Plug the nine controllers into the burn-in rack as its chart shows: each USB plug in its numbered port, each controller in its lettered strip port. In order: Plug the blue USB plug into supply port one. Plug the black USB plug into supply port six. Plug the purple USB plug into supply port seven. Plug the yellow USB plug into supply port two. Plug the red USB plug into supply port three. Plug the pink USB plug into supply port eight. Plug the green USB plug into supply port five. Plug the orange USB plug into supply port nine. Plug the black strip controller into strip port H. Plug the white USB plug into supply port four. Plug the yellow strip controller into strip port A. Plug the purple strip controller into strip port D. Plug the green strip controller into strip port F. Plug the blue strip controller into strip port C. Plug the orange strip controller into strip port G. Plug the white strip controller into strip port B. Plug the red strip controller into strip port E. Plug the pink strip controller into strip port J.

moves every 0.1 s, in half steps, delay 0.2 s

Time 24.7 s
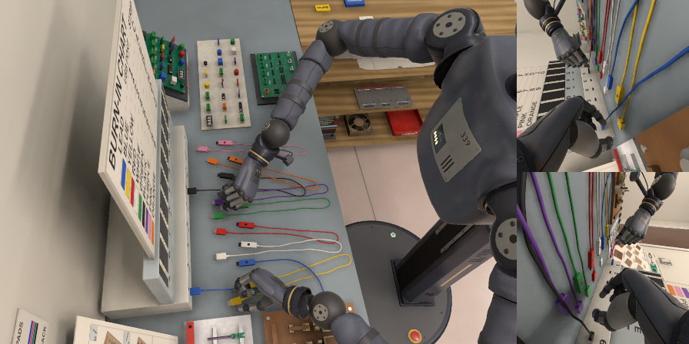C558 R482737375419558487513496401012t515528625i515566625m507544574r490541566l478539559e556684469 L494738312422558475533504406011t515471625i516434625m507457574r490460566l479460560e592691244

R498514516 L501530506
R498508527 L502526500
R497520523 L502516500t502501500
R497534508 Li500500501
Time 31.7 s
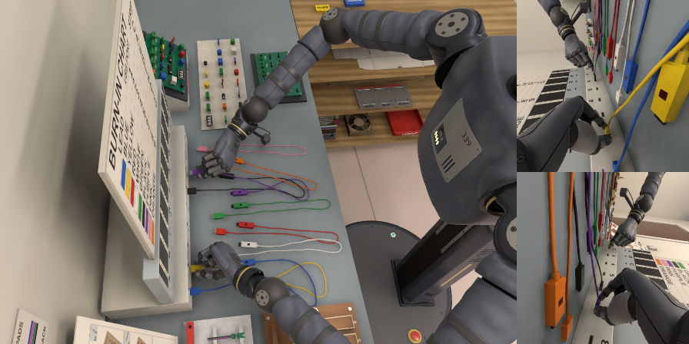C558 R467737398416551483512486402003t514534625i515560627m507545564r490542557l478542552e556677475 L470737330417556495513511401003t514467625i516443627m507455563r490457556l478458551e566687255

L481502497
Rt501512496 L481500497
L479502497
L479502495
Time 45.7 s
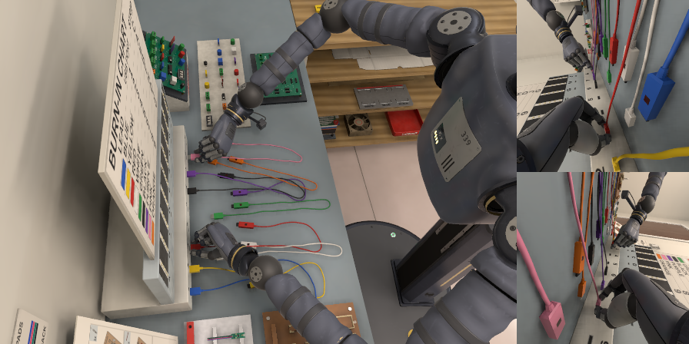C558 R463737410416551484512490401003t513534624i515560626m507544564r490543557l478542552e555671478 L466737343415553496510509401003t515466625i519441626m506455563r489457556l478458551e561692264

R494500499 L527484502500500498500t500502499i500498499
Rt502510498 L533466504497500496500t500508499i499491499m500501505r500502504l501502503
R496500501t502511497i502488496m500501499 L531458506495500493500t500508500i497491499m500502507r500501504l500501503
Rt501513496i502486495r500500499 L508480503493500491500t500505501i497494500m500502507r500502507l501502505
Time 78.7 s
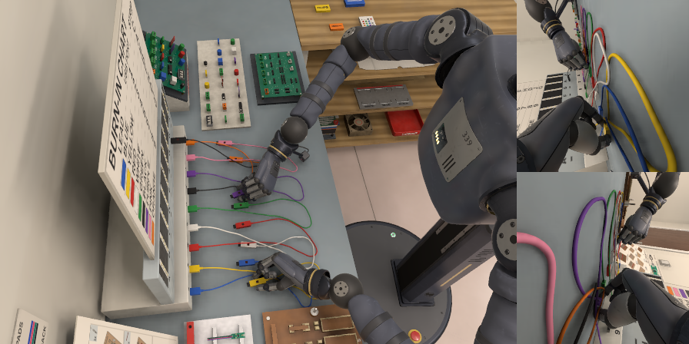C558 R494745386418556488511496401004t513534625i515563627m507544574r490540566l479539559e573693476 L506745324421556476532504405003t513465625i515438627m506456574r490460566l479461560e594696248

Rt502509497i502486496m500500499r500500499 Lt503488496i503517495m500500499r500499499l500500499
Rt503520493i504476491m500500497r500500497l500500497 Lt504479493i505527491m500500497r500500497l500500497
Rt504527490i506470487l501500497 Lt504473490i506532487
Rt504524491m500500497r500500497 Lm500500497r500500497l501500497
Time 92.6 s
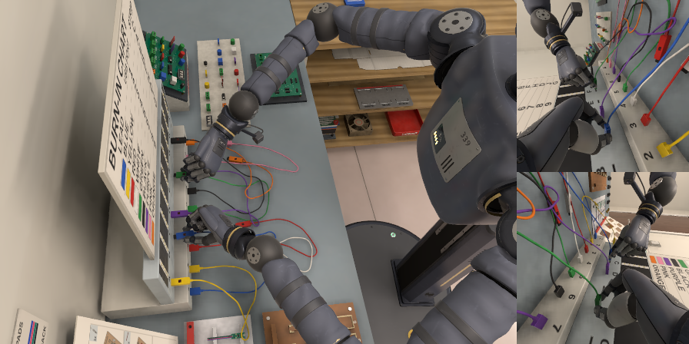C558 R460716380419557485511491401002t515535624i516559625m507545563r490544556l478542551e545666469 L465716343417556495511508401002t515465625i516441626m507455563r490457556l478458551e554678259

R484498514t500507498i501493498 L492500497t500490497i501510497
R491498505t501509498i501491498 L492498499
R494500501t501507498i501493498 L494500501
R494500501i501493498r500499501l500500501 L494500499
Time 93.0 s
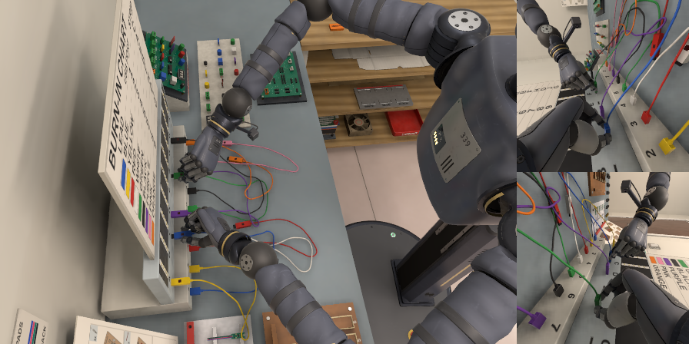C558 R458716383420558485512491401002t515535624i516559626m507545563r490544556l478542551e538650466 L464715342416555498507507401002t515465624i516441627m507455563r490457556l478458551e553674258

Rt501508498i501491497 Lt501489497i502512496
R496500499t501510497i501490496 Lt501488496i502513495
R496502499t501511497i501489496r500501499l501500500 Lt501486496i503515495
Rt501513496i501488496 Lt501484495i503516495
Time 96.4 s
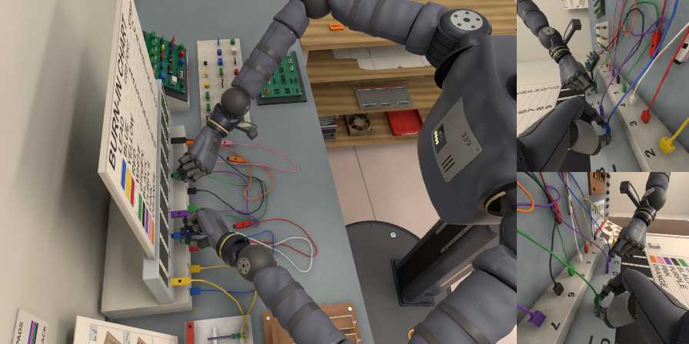C558 R457716383420558485512491401002t516535624i517558625m507545563r490543556l478542551e537649464 L463716342417555500505508400002t515465624i516441626m507455564r490457557l478458552e552673257

Lt501484495i503518494
Lt501483494i503518493
Rt503518494i502483493 Lt502480493i504521492
Rt503523491i502478490 L494502499t503475490i505526489
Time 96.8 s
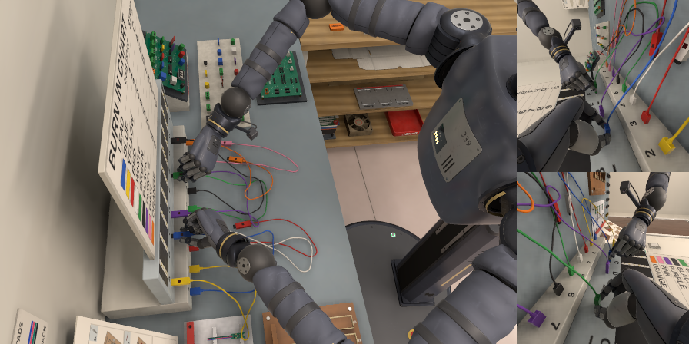C558 R457716383420558485512491401002t516535624i517558625m507545563r490543556l478542551e537649464 L463716342417555500505508400001t514464624i516441626m507455563r490457556l479458551e552673257

R496502499502500500500i502477490 Lt502474489
R494502497t503520492i499480491 L492500499i503526488
R494502497t503522491i498478490 L488500498
R490500497t503523491 L485502496t503475490
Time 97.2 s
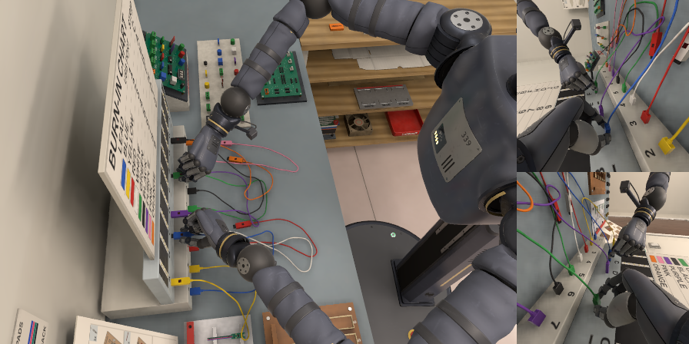C558 R457716383420558486512492401001t516535624i521558625m507545563r490543556l478542551e537648464 L463716342417555500505508400000t514464624i516441626m507455563r490457556l479458551e552673258

R484502498t504524490 L483504496
R482502499i504479491 L481502497
R480502499 L479502497
R477504497 L477504497
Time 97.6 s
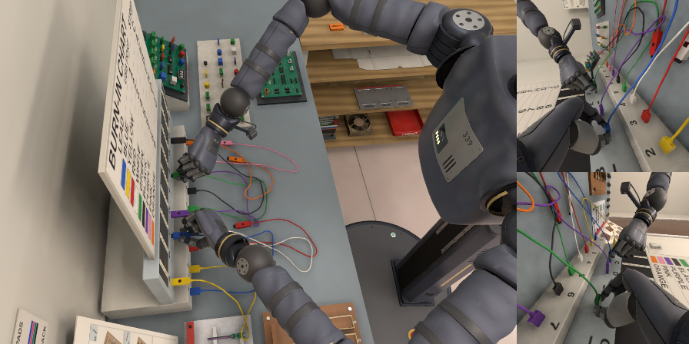C558 R457716382420559486512492401001t516535624i516558625m507545563r490543556l478542551e536646462 L463716342417555500505508400000t514464624i517442626m507455563r490457556l479458551e552672258

R477504497t502523491i503477490 L475506495
R478504499 L477506497
R478504499 L479504495
L477506495
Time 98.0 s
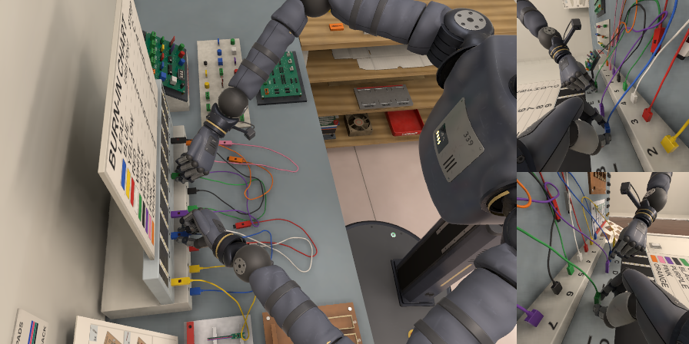C558 R455715382420559486512492401001t518536624i517559625m507545563r490543556l478542551e535645460 L461716342417555501505509400000t515464624i517442626m507455563r490457556l479458551e551671259

R480506499t500522491 L475506495
hold
hold
R490504499t500511496i501488495 L490504497t501487495i501513495
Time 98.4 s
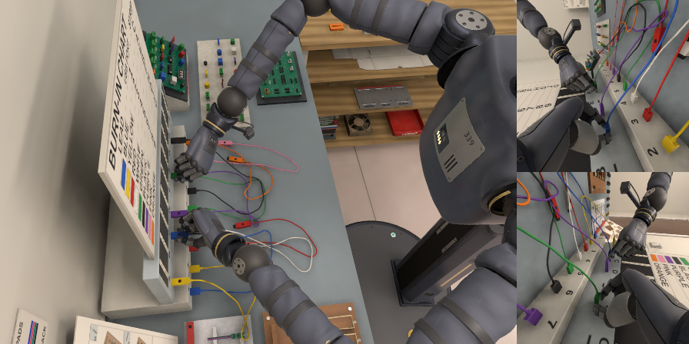C558 R455715382420559486512492401001t518536624i518559625m507545563r490543556l478542551e534644460 L461716342417555501505509400000t515464624i517442626m507455563r490457556l479458551e550671259

R500502500t501500500i500499500 L500502500500500500500t499500500i500501500
R504500499t500499500i500501500 L502500500t500502500i500499500
R506496499t500498500i500503500 L506498501t500502500i500498500
R514492502500498500500t500497500i500503500 L514492500t501503500i500497500
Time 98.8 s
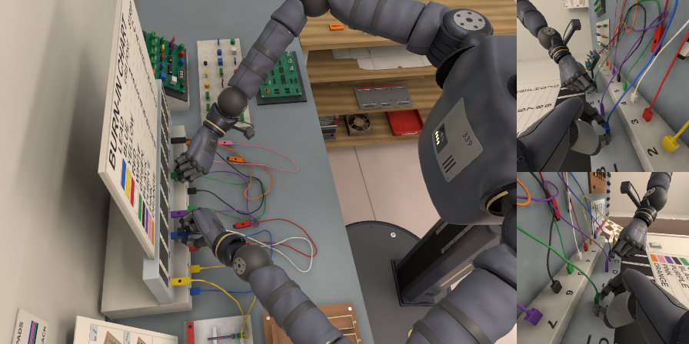C558 R455715382420559486512492401003t518534624i517560626m507545563r490543556l478542551e536647463 L461716342417555501505509400003t514466624i517440627m507455563r490457556l479458551e551672258

R524486501t500497500i500503500 L524484501t500506500i499494499m500501503r500501502l500501501
R532484498498500500500t500497500m500500502r500499501l500499501 L528482500498502500500t500505500m500500506r500501504l501503503
R528484510500504500500t499498500i499502500m500499506r500500503l500500503e551596545 L530484500t500503500i498498499m500500506l500502505
R521484521502506500500t498498500i498501500m500498507r500499504l500499504e545574534 L529486502500502498500m500500506r500501506
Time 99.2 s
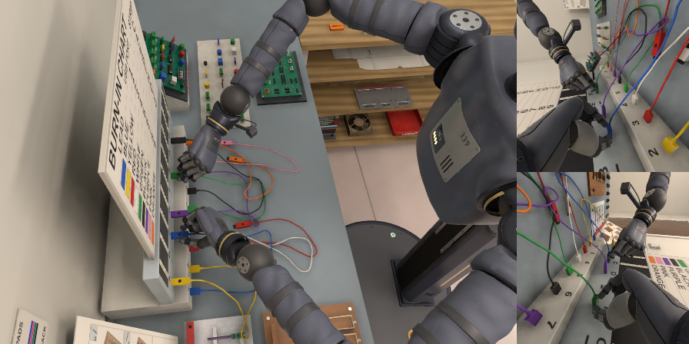C558 R459713382420559485513492401008t518531624i517563626m507545563r490543556l478542551e541654469 L465713342417555501505508400010t515470624i517436626m507456565r490458557l478459552e553672256

R521484519500506502500m500499507r500496505l501497504e534540526 L527486502500504498500m500500502l500500502
R522484511500506502500m500500502r500498506l501497504 L526486500m499500502r500501505l500500502
R532490530502508500500m499500502l501499504 L550494495498504500500m499500502r500500502
R549498564502512500500t499499501m499500502r500501503 L584504492498506498500m500501503r500500502l500500502
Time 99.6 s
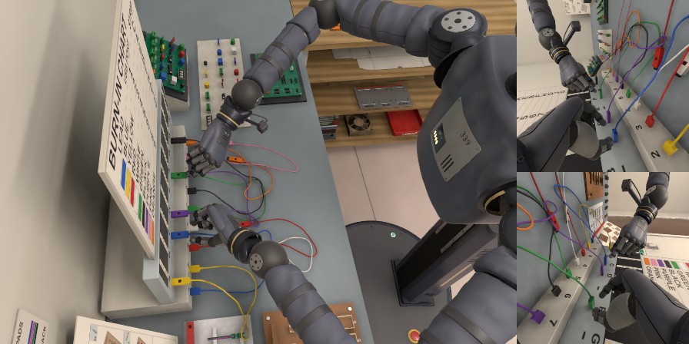C558 R464710386420558489509493401010t516529624i516565626m507543571r490540561l478539556e549665475 L471710342417556502502507400012t515472624i515434625m507456571r490459564l478461556e556670252

R560506586500514502500r500500502 L604516492498506498500m500500502
R563512590500516502500t499500500m500500502l500500501 L608528489496506499500m500500502l501500502
R557526587502516502500m500501502 L583552490496508499500
R547544580504514499500 L545580492498508498500
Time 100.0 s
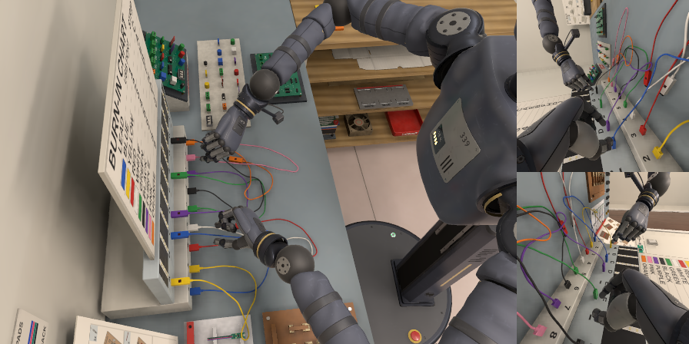C558 R475710400419558497500494400011t515528625i516565626m506543573r490541566l479539559e566669487 L489712341418557504499506400012t515472624i515434625m506457573r490459566l478461558e567673244

R532570556502514500500 L518588496498506498500
R513592524502514502500 L506574499498504498500
R505592505502512502500 L502546500
R502574500502510500500 L500520500500502500500
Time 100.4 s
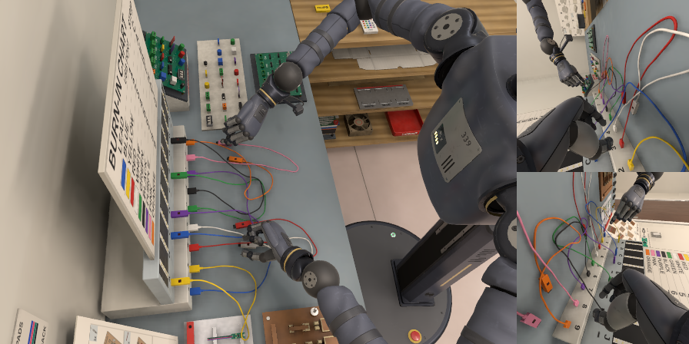C558 R484724415419557508488496401011t515529624i516565626m506544574r490540566l479539560e579676490 L499730339418557507493503400012t515472624i515434625m506457574r490459566l479461559e573681245

R500546498
R500520498 L500500500
hold
hold
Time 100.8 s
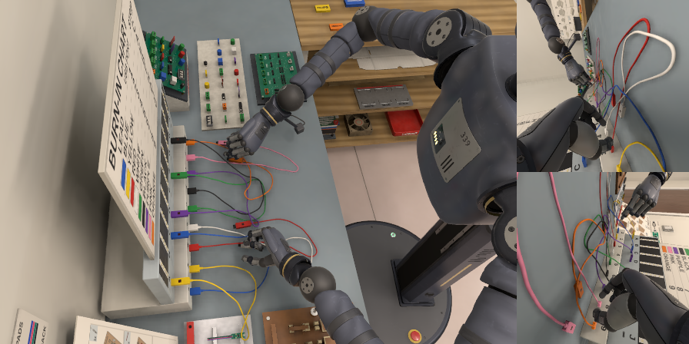C558 R484735415419558512483496402011t515529624i516565626m506544574r490540566l479539560e581685486 L499732339418557508493503400012t515472624i515434625m506457574r490459566l479461559e574682245

hold
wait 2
L500498500
hold
hold
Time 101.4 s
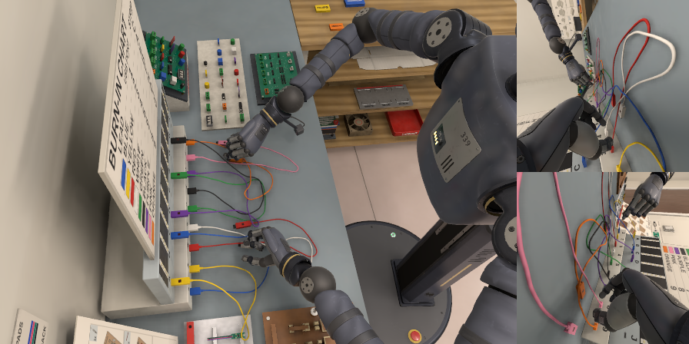C558 R485735415419557512483496401011t515529624i516565626m506544574r490540566l479539560e581685486 L499732339419557508493503400012t515472624i515434625m506457574r490459566l479461559e573682245

R502502500500502500500i500499500 L502504500
R508514499500504500500t500502499i500497499 L502522502500496500500
R514528496500508500500t501507499i501492498m500500498r500500499l500500499 L503542504500494500500
R512532496t500501500i500498500m500499500r500499500l501500500 L503546504500494500500
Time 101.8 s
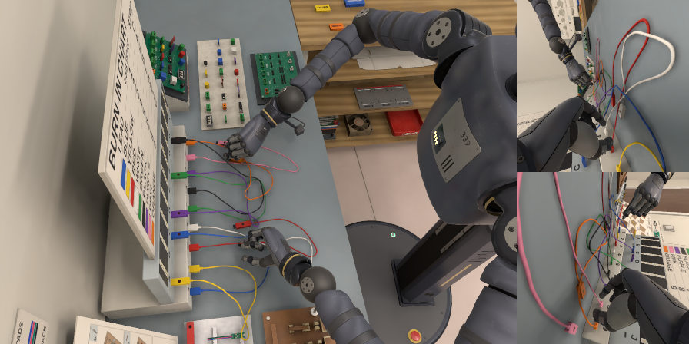C558 R485736415419557513482496402010t515529624i516564625m506544574r490540566l479539560e582687486 L499734339418557507494503400012t515472624i515434625m506457574r490459566l479461559e574684246

R508528499500504502500t500505499i500495499m500500499r500500499l500500499 L503538504
R508520497t499497501i499503501m500500501r500500501l500500501 L502522512
R509516493500502500500t500498501 L499508522
R513510492 L502500528
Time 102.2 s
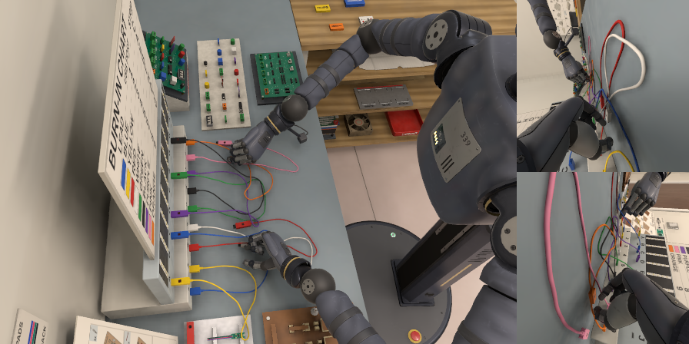C558 R487742414419557516478496402003t515533623i516559625m506543573r490540565l479539559e586693483 L499742341418558505496503400012t515472624i515434625m506457574r490459566l479461559e577690250

R516508496 L504500528
R514514498 L505502523
R510520497 L505504520
L505506509
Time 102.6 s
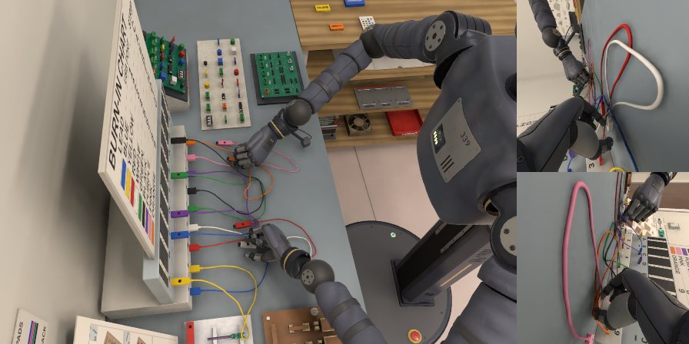C558 R490745413419557516478496403007t514531624i515562625m506544574r490540566l479539560e589695481 L500742346418558505496503400012t515472624i515434625m506457574r490459566l479461559e575694253

R504516499 L504510501
Rt503501500 L502518500
Ri500501500 L502522500
Rt504501500 L500516500t501499500
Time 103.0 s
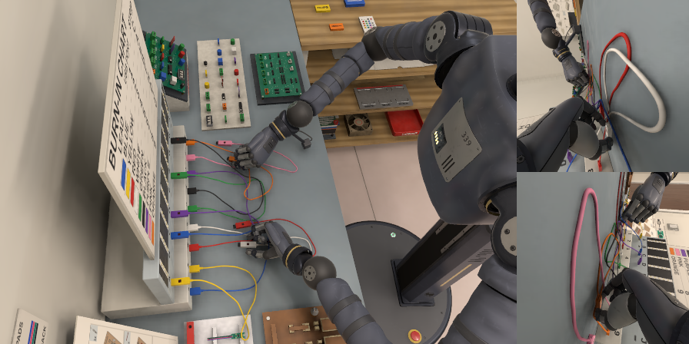C558 R490745413419556516478496403007t513530624i515562625m506544574r490540566l479539560e590696481 L501745348418557505496504400012t513472624i515435625m506457574r490459566l479461559e576695255

Ri500501500 L500514498t503499500
Rt505501500
Lt504499500
Rt504505500i500497500 L500512498
Rt503505500i501496500 L497498496t505498500
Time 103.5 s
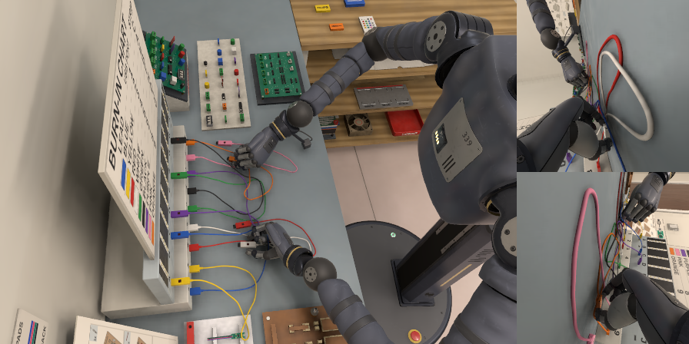C558 R490745413419556516478496403007t513531624i515562625m506544574r490540566l479539560e590696481 L501745348418556505496504400012t512472624i515435625m506457574r490459566l479461559e577696255

Rt502506500 L495482495
Rt502506500i501495500 L486472488t505499500
R504516501501500496500t502501500i501496500 L477470479t501500500
R504516501t503510497i502490497m500500499r500500499l500500499 L470482474t498501500
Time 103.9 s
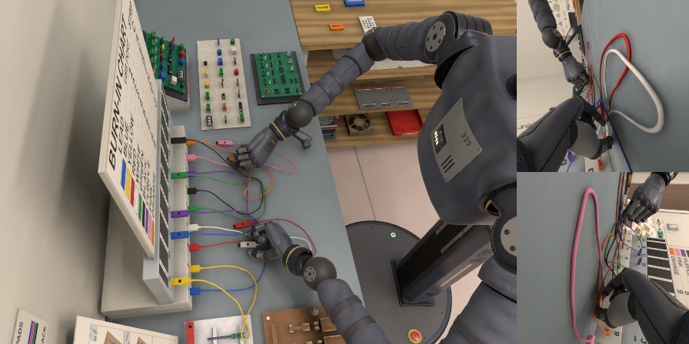C558 R490745413418556516478495403003t513534625i515561626m506544574r490540566l479539560e590696481 L500742346418557505496503400010t517471624i515434625m506457574r490459566l479461559e575693253

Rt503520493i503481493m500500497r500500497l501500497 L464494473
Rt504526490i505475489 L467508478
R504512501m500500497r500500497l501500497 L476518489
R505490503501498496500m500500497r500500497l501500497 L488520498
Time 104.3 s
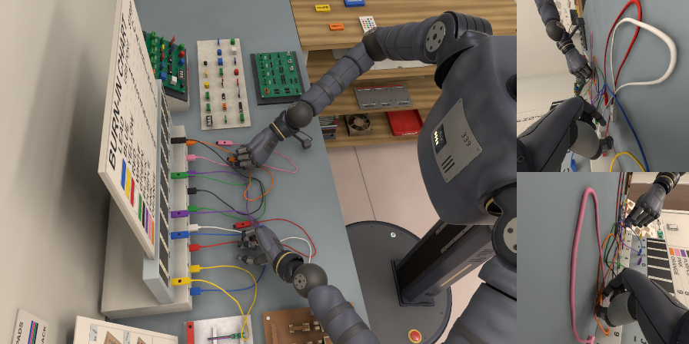C558 R490745413418556516478496403000t513537624i515560626m506544572r490540564l479539558e590696481 L493740341418557505496503400011t516471624i515434625m506457574r490459566l479461559e572688251

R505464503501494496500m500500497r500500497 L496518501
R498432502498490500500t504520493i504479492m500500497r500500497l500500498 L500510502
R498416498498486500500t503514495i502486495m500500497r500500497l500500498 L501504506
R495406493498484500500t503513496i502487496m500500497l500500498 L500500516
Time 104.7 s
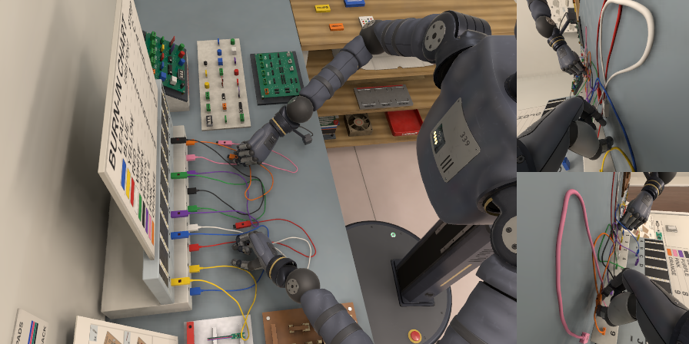C558 R490737413419557513482496402000t513536624i516559626m506544569r491540560l479539555e587689486 L492743341418558505496503400011t515472624i515434625m506457574r490459566l479461559e572690252

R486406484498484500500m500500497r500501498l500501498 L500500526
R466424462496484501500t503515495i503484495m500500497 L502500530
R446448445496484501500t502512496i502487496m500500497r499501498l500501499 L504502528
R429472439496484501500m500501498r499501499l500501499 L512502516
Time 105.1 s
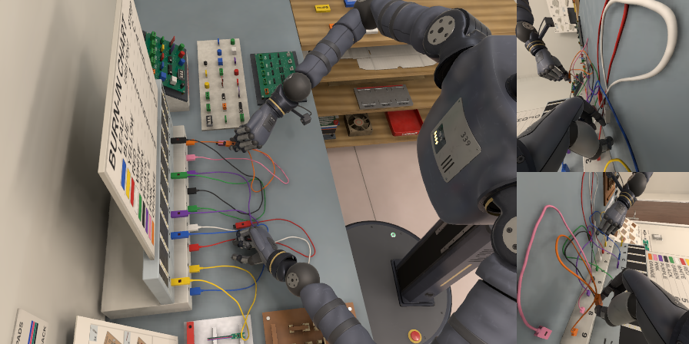C558 R487718408417556502493494400001t514536625i516559626m506544565r491541558l479540552e577675491 L492743346418557505496503400011t515472624i515435625m506457574r490459566l479461559e570692255

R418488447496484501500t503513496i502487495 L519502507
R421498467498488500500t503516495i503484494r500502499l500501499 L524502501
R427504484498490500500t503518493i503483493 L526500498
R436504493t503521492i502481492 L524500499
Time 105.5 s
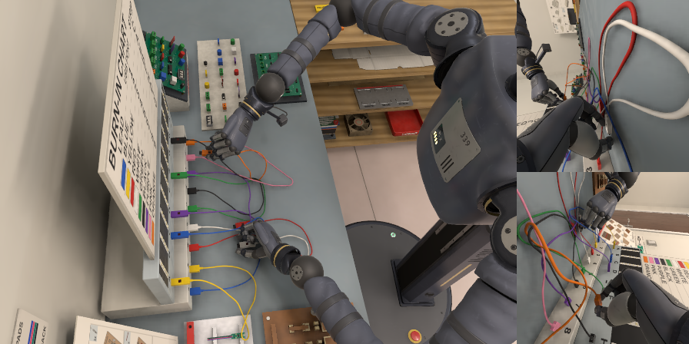C558 R468715397418556491505492400001t514536625i517559626m506545563r490542556l478541551e558667482 L496744348418558505496503400011t515472624i515435625m506457574r490459566l479461559e572694256

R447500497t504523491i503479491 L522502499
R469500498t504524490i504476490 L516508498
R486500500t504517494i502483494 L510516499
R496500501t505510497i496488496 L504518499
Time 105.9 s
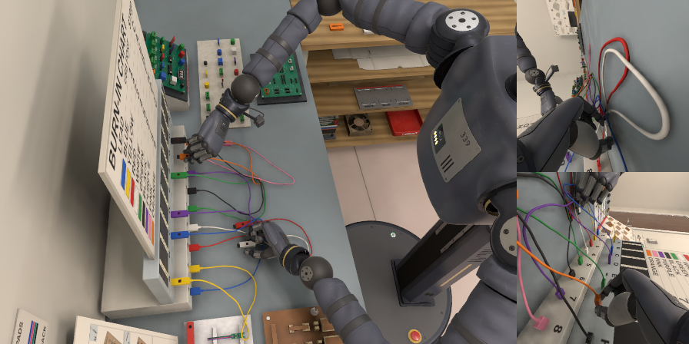C558 R458715396418556489507491401000t511538624i521558626m506545563r490543556l478542551e546654475 L500745347418557505496503400011t513471624i515435625m506457574r490459566l479461559e576695255

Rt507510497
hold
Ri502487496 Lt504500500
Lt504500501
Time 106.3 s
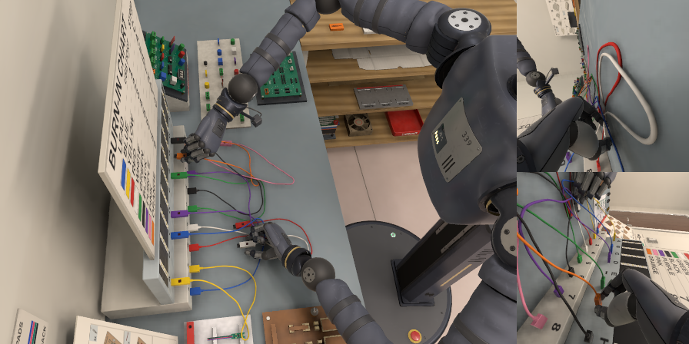C558 R458715396418556489507491401002t516536624i515560626m506545563r490543556l478542551e546653475 L500745348418556505496504400011t513472624i515435625m506457574r490459566l479461559e577696255

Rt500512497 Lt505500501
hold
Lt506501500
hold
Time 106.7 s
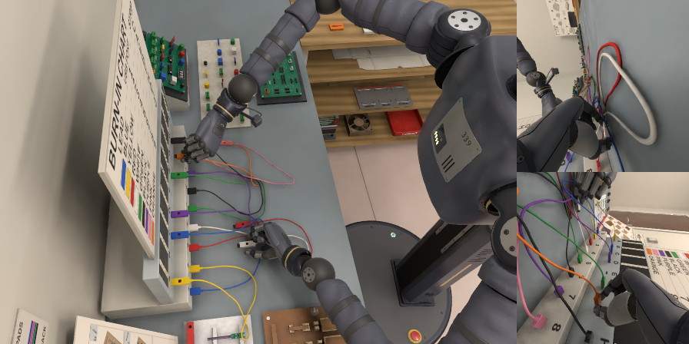C558 R459715396418556489507491401002t515536625i516560626m506545563r490543556l478542551e546653475 L500745347417556505496504400010t513471624i515435625m506457574r490459566l479461559e577697255

R496502499
Lt507500501i500500501
hold
R498502500 Lt508500501i500499501
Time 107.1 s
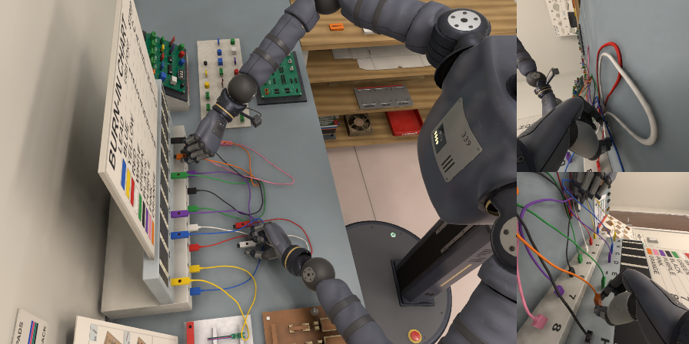C558 R458715396418556489507491401002t515536625i516560626m506545563r490543556l478542551e545653474 L500745348417556505496504400011t513472625i515436626m506457574r490459566l479461559e577696255

hold
R498502498 Lt509500500
R497502494499496496500
R496502499501494490500e465420466 Li500498500
R490498503502494488500 Lt510500500
R491498505502496488500t502514495i502486495 Li500497500
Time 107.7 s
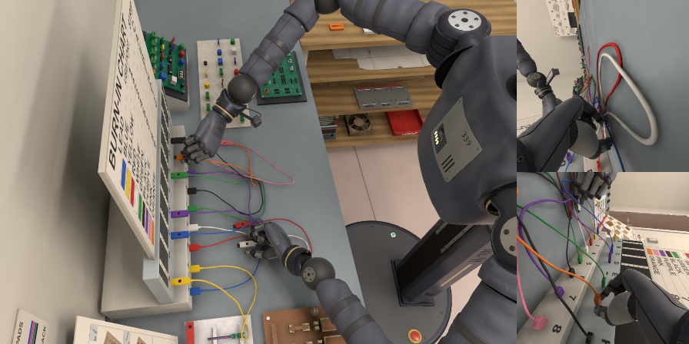C558 R458716396420559487509491401002t515536625i516560626m506545563r490543556l478542551e542645471 L500745348417556505496504400011t513472625i515436626m506457574r490459566l479461559e577696255

R493498505t501512496i501488496 Lt511500500
R496500503
hold
Lt512500499
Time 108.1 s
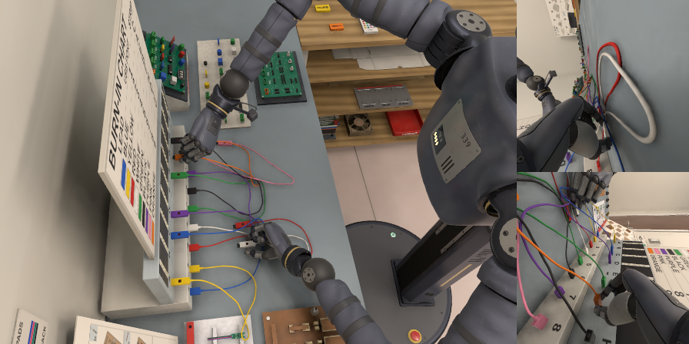C558 R457716396423563486510491401002t514536625i515559626m506545563r490543556l478542551e538637466 L500745348417556505496503400011t513472624i515435625m506456575r490459566l479461559e577697255

hold
hold
Lt511501500
Lt505497500i501503499m500500499r500500499
Lt503493499i501508498m500500497r500500497l500500498
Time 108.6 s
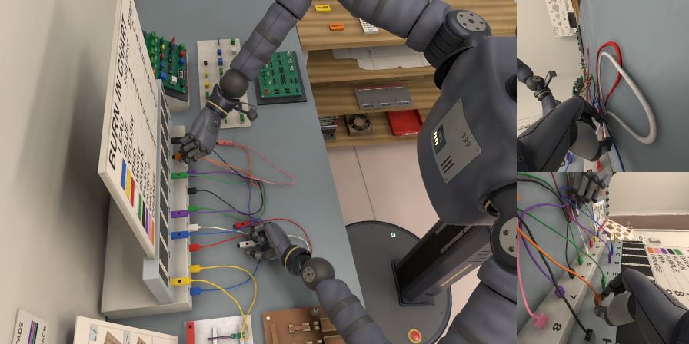C558 R457716396423563486510491401002t514536625i516559626m506545563r490543556l478542551e538637466 L500745348417556505496503400011t513472623i515435625m506456574r490459566l479461559e577696255

Lt503488498i502513497
Lt504481495i504520494m500500497r500500497l501500497
Lt504483494i504521492m500500497r500500497
Lt503485495i504521492m500500497l501500497
L503516494m500500497r499500497
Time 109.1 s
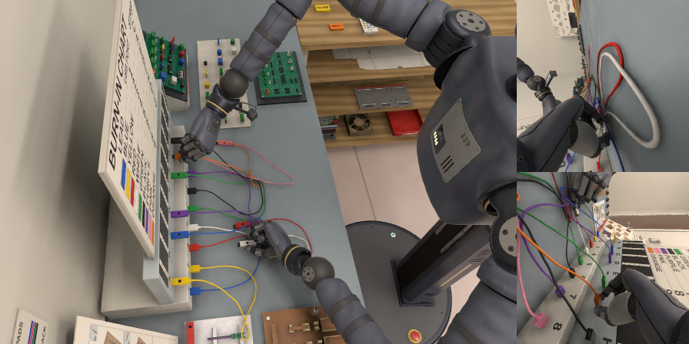C558 R457716397423563486510491401002t514536625i516559626m506545563r490543556l478542551e538637466 L500745348418556506496504400000t515463622i516439625m506456570r491460562l479461556e577697255

Lm500500497l500500498
Lt503485495i504522492m500500497r500500497l500500498
Lm500500497
L505512491t502485494i503523491m500500497r500499498l500499498
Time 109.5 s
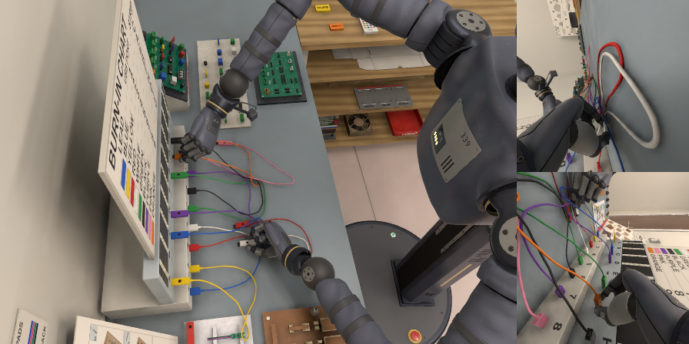C558 R457716397423563486510491401002t514536625i516559626m506545563r490543556l478542551e538637466 L500744348417556506496505400000t515462622i516439625m506456567r490460559l479461554e577697255

L508496485497498496500
L511470474498496498500t502484494i503524491m500499498r499499499
Rt500512496 L509444462500494500500t502486495i503519493r500499499l500499499e509460464
L508434454502490500500t502492498i502512496e512452458
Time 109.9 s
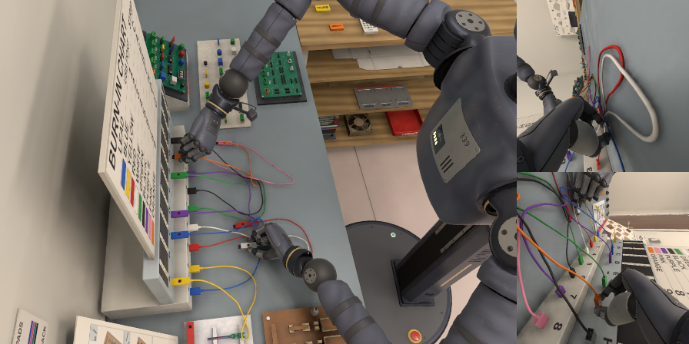C558 R457716396424563486510491401002t514536625i516559626m506545563r490543556l478542551e538637466 L501742345418557504498504400000t514464623i516441625m507456563r490459557l479460552e578695252

L496422454502488502500t502493498i502510497r500499499l500499499
L476414461502490502500r499499499
L449422469502490500500r499499499l500499500
L426438476504490499500
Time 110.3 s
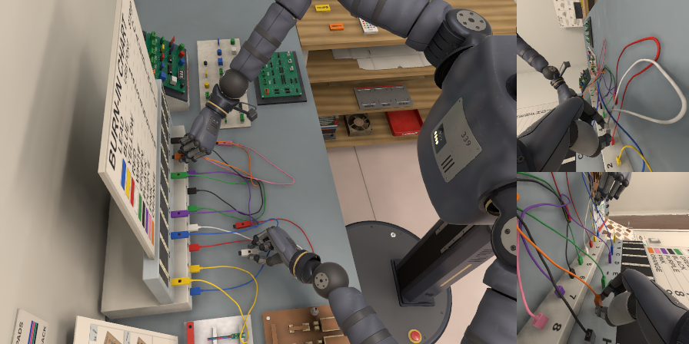C558 R457716396423563486510491401002t513536625i516559626m506545563r490543556l478542551e538637466 L500725335417556499505506400002t515466624i516441625m507455563r490458556l478459551e579684244

L410456480504490501500
L405470485502490502500
L407490487502490502500
L416504489t501490497i501511496
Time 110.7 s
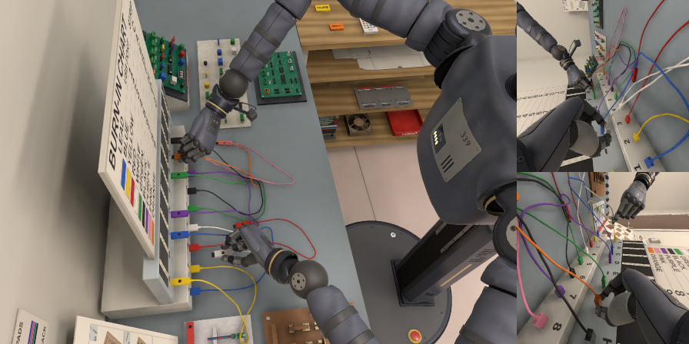C558 R457716396423563486510491401002t513536625i516559626m506545563r490543556l478542551e538637466 L479714331418556493513508401002t515466624i516441625m507455563r489457556l478458551e569677245

L434506491500496502500t502488496i502513495
L455500494t502486495i502515494
L479500497500500500500t503483495i503517494
L494500499t502490497i502510497
